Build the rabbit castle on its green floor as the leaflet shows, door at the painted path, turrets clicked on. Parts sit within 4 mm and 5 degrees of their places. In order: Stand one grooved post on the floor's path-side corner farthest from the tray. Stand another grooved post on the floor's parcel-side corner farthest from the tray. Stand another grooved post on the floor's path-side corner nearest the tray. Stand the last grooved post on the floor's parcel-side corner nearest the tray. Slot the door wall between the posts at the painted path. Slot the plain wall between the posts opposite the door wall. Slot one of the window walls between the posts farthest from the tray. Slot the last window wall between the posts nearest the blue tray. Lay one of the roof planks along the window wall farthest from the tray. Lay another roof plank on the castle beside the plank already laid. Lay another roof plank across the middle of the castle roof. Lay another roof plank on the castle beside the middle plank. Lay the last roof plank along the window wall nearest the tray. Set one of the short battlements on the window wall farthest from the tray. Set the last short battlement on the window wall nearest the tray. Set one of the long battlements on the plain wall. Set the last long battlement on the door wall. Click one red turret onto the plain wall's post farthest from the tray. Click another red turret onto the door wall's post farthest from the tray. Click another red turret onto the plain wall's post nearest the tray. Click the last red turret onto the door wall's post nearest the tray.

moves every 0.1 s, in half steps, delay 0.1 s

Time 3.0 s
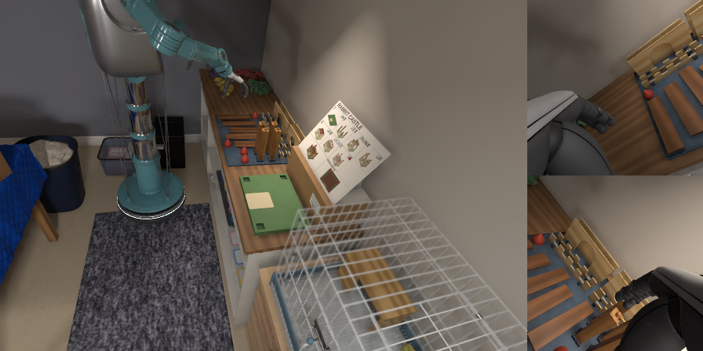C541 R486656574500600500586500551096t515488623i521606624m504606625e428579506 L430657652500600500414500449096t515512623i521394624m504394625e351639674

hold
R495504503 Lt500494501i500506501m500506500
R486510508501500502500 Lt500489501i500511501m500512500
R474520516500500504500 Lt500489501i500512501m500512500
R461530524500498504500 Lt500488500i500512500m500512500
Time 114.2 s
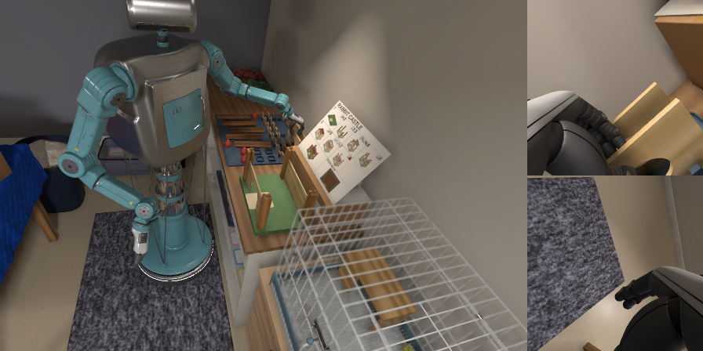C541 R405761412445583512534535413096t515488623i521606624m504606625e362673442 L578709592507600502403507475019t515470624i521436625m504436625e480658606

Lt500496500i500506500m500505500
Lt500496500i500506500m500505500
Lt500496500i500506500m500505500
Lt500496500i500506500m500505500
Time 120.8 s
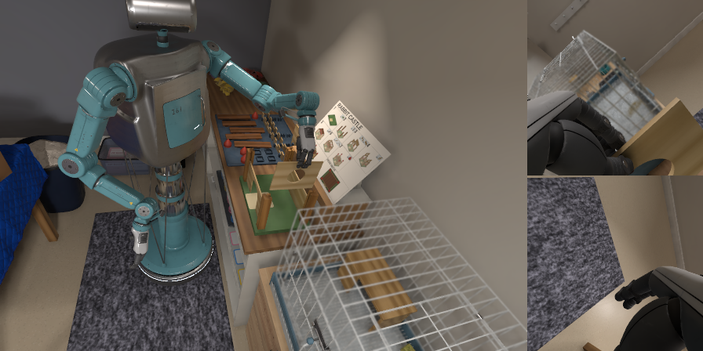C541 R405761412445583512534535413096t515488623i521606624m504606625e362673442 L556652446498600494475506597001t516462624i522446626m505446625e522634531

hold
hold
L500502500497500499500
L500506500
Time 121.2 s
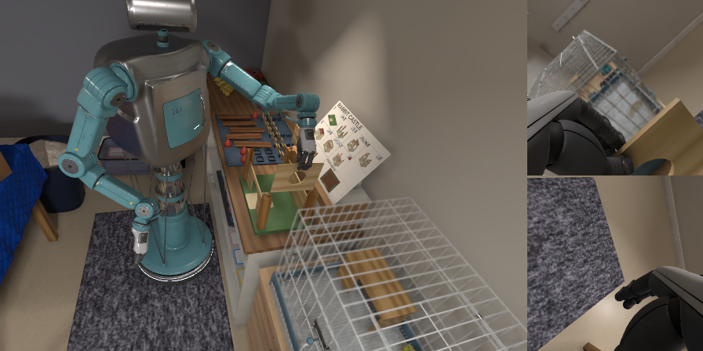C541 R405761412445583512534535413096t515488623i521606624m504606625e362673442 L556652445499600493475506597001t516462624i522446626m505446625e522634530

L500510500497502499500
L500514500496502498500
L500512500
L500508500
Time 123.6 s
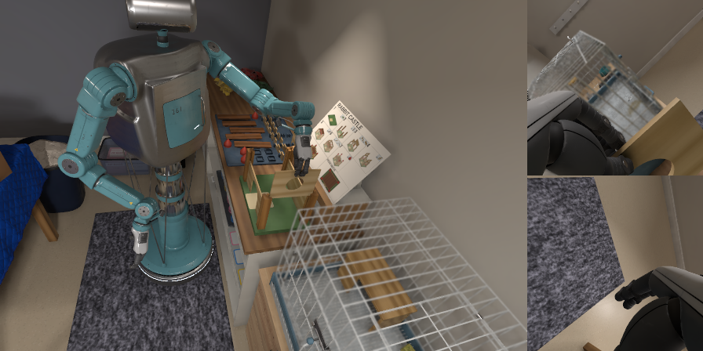C541 R405761412445583512534535413096t515488623i521606624m504606625e362673442 L555661445502600492477508597001t516462624i522446626m505446625e520640532

L500554500
L500564500
L500568500
L500572500
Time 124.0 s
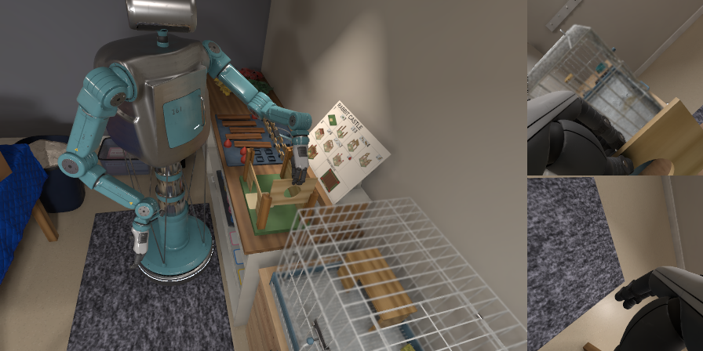C541 R405761412445583512534535413096t515488623i521606624m504606625e362673442 L555673445502600492477508597001t516462624i522446626m505446625e518644533

L500572500
L500570500
L500570500
L500568500
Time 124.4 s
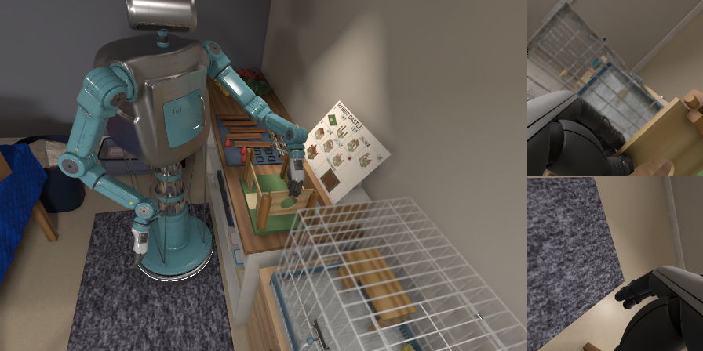C541 R405761412445583512534535413096t515488623i521606624m504606625e362673442 L555689445502600492477508597001t516462624i522446626m505446625e514649534

L498564501
L498554501
L500542500
L500526500
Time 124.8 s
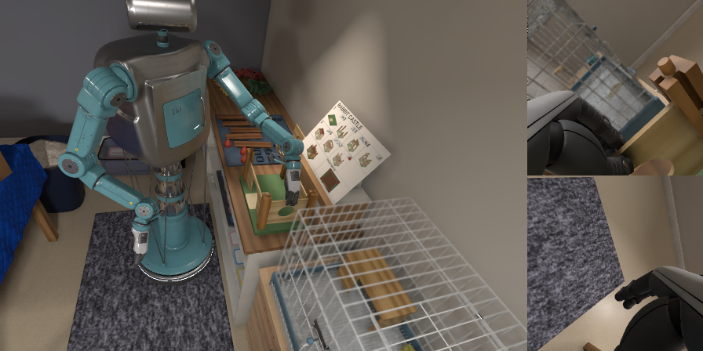C541 R405761412445583512534535413096t515488623i521606624m504606625e362673442 L555702446502600492477508597001t516462624i522446626m505446625e511653532

L500514500
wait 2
Lt502486495i499508497m500505498
Lt501495499i500503499m500502499
Lt500501500i500499500m500499500
Lt500501500i500499500m500499500
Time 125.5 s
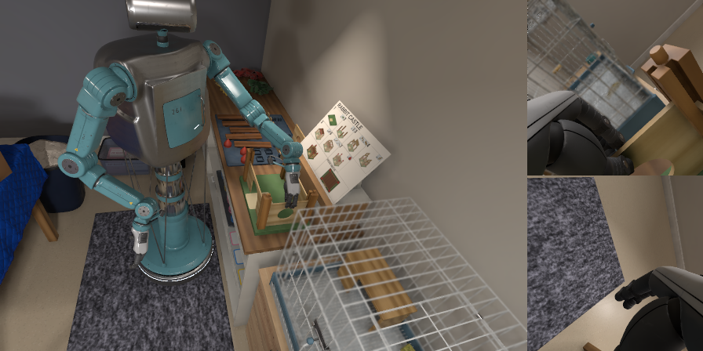C541 R405761412445583512534535413096t515488623i521606624m504606625e362673442 L555704445502600492477509597002t516462624i522446626m505446625e510653532

Lt500502500i500498500m500498500
Lt500502500i500498500m500497500
Lt500505500i500493500m500494500
Lt500508500i499491500m500492500
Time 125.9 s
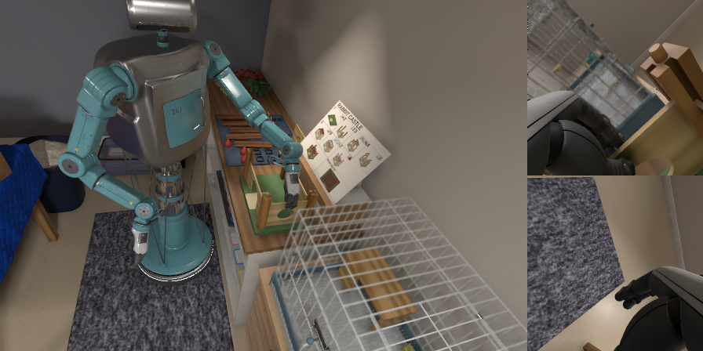C541 R405761412445583512534535413096t515488623i521606624m504606625e362673442 L555704446502600492477508597007t516465624i522443626m505443625e510653532

Lt500505500
Li499497500
Li500499499
Lm499500500
L500498500
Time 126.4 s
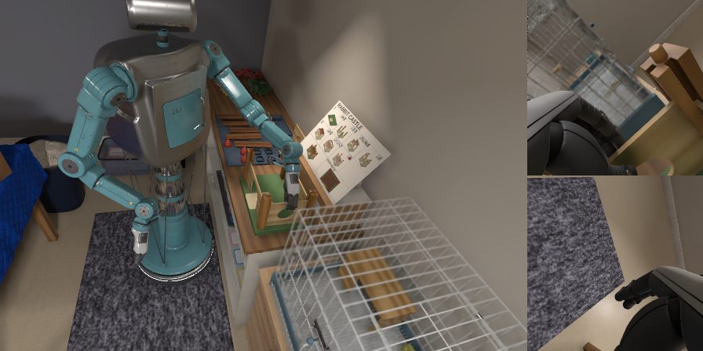C541 R405761412445583512534535413096t515488623i521606624m504606625e362673442 L555704445502600492477508597020t515471624i521436626m505436626e510653532

L500488500
L500476500
L500456500
L499440506500498500500
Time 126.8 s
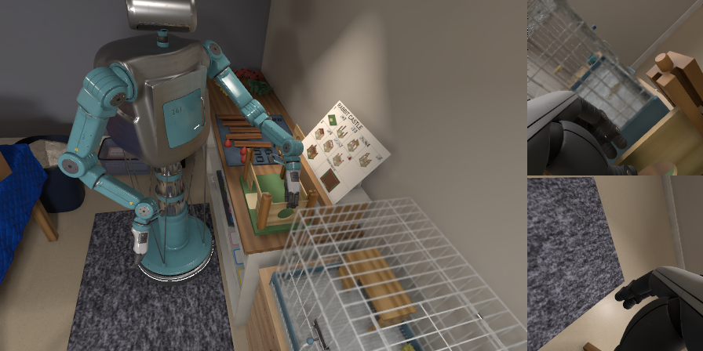C541 R405761412445583512534535413096t515488623i521606624m504606625e362673442 L555701445502600492477508597020t516471624i521435625m504436625e511653532

L495434522500492500500
L489440542500482500500
L482454570500470500500
L475470593501460502500
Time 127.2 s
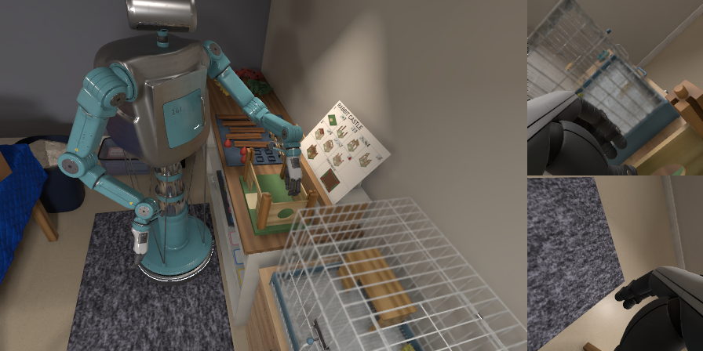C541 R405761412445583512534535413096t515488623i521606624m504606625e362673442 L553687452503600492468509594020t516471624i521435625m504436625e513654539

L472482611501454502500
L473488620501450502500
L475492623501446502500
L480492623501446502500
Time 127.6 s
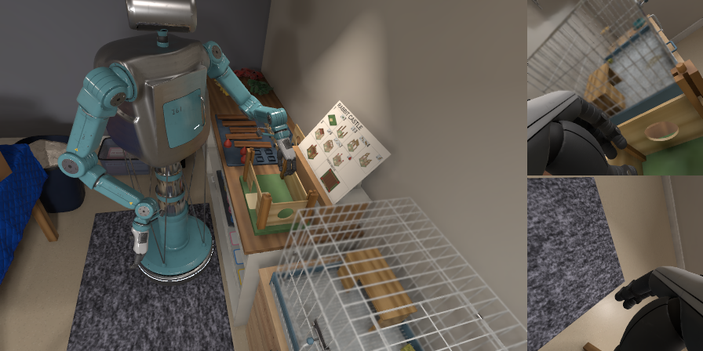C541 R405761412445583512534535413096t515488623i521606624m504606625e362673442 L548683476506600493437509577020t516471624i521435625m504436625e508661560

L484492623501446502500
L488492622504446502500
L497492621504444502500
L504492620501444502500e472492564
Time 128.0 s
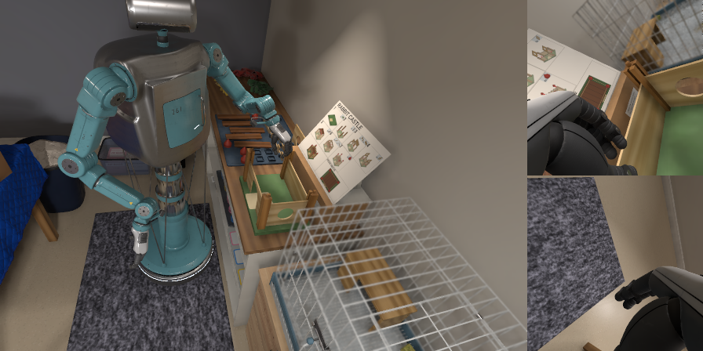C541 R405761412445583512534535413096t515488623i521606624m504606625e362673442 L545681502507600496412508546020t516471624i521435625m504436625e500664578

L511494620501446502500
L519498618504446502500
L526508615504446502500
L534520613501448502500
